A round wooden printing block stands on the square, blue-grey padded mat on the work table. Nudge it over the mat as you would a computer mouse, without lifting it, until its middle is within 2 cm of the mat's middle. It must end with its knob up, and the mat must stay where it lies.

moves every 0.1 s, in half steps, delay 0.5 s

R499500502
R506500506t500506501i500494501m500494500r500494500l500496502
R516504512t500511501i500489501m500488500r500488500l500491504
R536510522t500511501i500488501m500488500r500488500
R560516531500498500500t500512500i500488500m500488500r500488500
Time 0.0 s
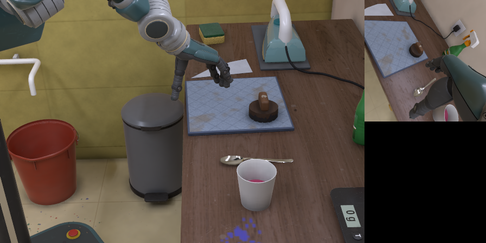C532 R499649528501600500583499555096t515488623i521606624m504606625r487607622l472604602e427544488

R580522541t500512500i500489500m500488500r500488500l501495503
R591526547500498500500t500512500i500490500m500488500r500488500l501490503
R592528548t500502500i500501500m500499500r500495500l500490502
R592530548501498498500t500509500i500496500m500498500r500496500l500491501
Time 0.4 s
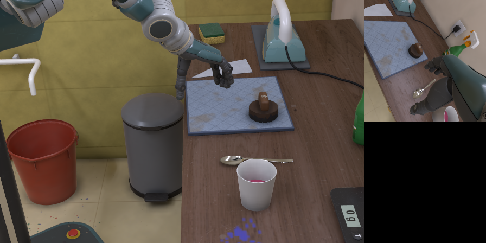C532 R501650529500600500583500555085t515496624i521596626m504597625r488597622l472598605e429544488

R591532547501496498500t500501500i500497500m500497500l500498500
R590536544t500503500m500495500r500496500l500496500
R585538541499498497500m500499500
R577540539499498497500t501513498i500493499m500498499
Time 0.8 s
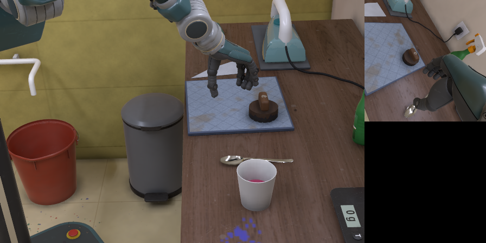C532 R519655538500600500582500557057t515510624i521583626m504583625r488583622l473588609e448547494

R557534529t500502500i500497500m500497500
R535524516t500507499i500495499m500496499
R516512508t499495500i500501500m500499500
Rt500496500
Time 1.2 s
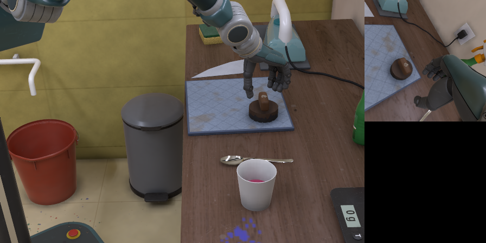C532 R539662548499600500581501559052t515513625i521581626m504580625r488579622l472581609e467556502

hold
hold
hold
hold
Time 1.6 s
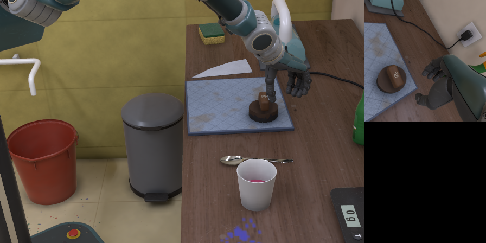C532 R550669554500600500580500560041t515520624i521576625m504577625r488578622l472580609e478566508

hold
R493496503
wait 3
R497508501
R496520502
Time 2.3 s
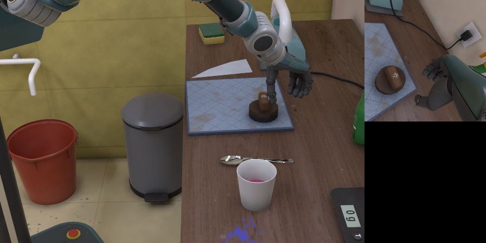C532 R550670554500600500580500560047t515516624i521577625m504578625r488578622l472580609e478567508

R495540504
R497556505
R495560504
R493554508
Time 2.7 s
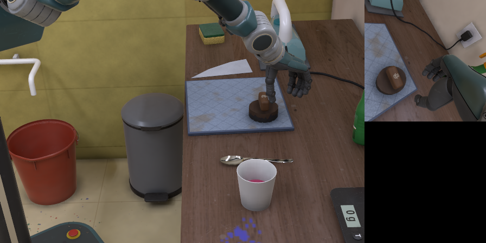C532 R550669554500600500580500560047t515516624i521577625m504578625r488578622l472580609e478566509

R488538512
R483520518
R480506521
R479500523
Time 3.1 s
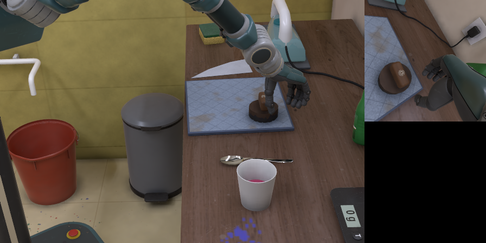C532 R550679555500600500580500560047t515516624i521577625m504578625r488578622l472580609e481571510

R477498523
R475498527
R469498533
R463498538e505488526
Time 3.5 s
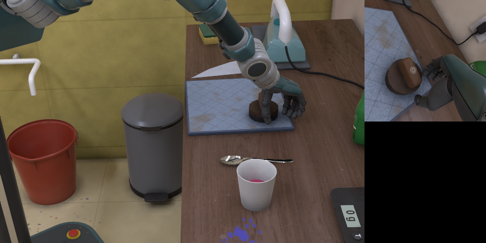C532 R548687558500600500580500560047t515516624i521577625m504578625r488578622l472580609e485576512

R461496542e505488526
R460496544e505490526
R460498544e506492529
R461500542e505494526
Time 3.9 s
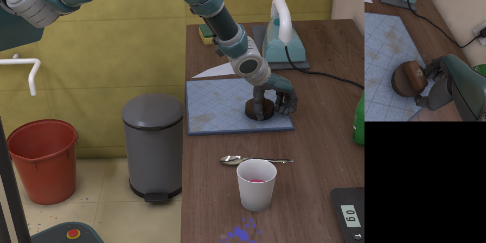C532 R543687563500600500580500560047t515516624i521577625m504578625r488578622l472580609e486573517

R469498533e504498516
R478498522e502500508
R488498512e502504501
R495498504e501504498
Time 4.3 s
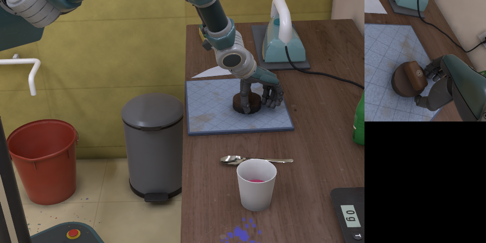C532 R535687572500600500580500560047t515516624i521578625m504578625r488578622l472580609e487569523

hold
hold
R502490497t500497500i500503500m500503500r500503500l500503500
R507480492t500492500i500509500m500509500r500509500l500509500
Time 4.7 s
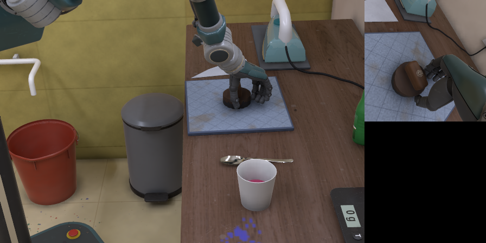C532 R530687578500600500580500560047t515515624i521578625m504578625r488578622l472580609e487568528

R511460486t500486500i500514500m500514500r500514500l501510499
R512442484t500483500i500516500m500516500r500516500l501511497
R510422487t500486500i500515500m500517500r500516500l500511496
R508412491t500486499i500511500m500514500r500514500l499511495
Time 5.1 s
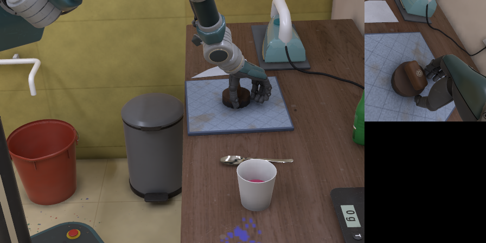C532 R530687578500600500580500560047t515515624i521578625m504578625r488578622l472580609e487568528

R507416492l499508496
R507428492i500504499l500505497
R504448493
R502468497
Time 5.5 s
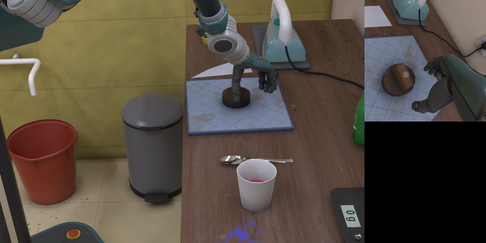C532 R533677575500600500580500560081t515499624i521595626m504595625r487595622l473593607e484562526

R498486499
R497494501500498500500
R497498501l499502499
R497498501500500500500
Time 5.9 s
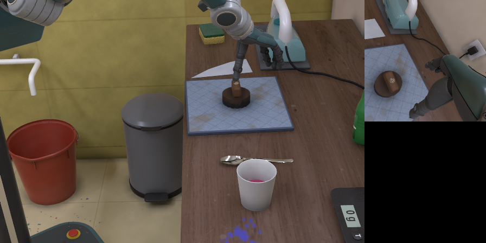C532 R534661573500600500580500560096t515488623i521603625m504606625r487606622l473602604e475550525

hold
hold
hold
hold
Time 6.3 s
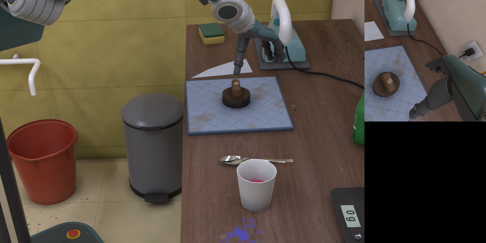C532 R535658572500600500580500560096t515488623i521605624m504606625r487606622l473603603e473548525

hold
hold
hold
hold
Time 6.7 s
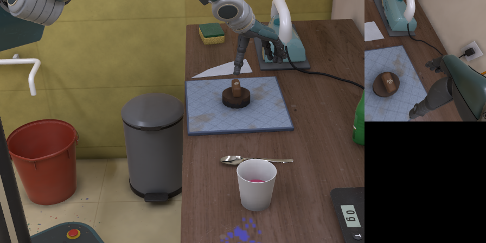C532 R535658572500600500580500560096t515488623i521605624m504606625r487606622l472604602e473548526

hold
hold
hold
hold
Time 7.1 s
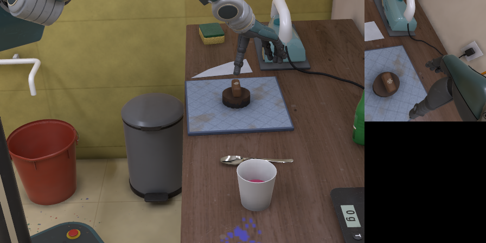C532 R535658572500600500580500560096t515488623i521605624m504606625r487606622l472604602e473548526

hold
hold
hold
hold
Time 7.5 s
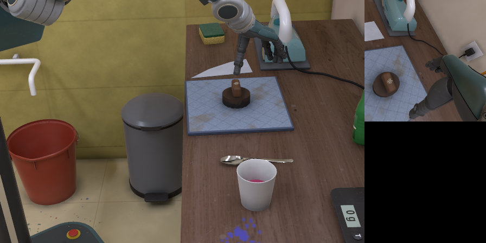C532 R535658572500600500580500560096t515488623i521605624m504606625r487606622l472604602e473548526

done
